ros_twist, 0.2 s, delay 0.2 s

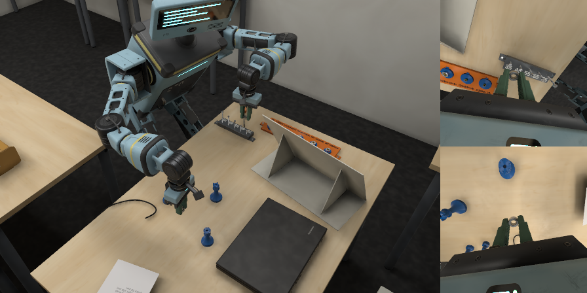R 622 -461 862, 0 -1 -100, 30 -95 1, 19. L 448 54 863, 0 0 -100, -96 -27 0, 19. Base. Camera 1267 -936 1898, -51 52 -69, 71 70 0

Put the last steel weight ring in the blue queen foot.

right_twist: {linear: {x: 0.000, y: 0.000, z: 0.000}, angular: {x: 0.00, y: 0.00, z: 0.00}}
right_gripper: {position: 0.000}
left_twist: {linear: {x: 0.000, y: 0.000, z: 0.000}, angular: {x: 0.00, y: 0.00, z: 0.00}}
left_gripper: {position: 0.000}
cmd_vel: {linear: {x: 0.000, y: 0.000}, angular: {z: 0.54}}
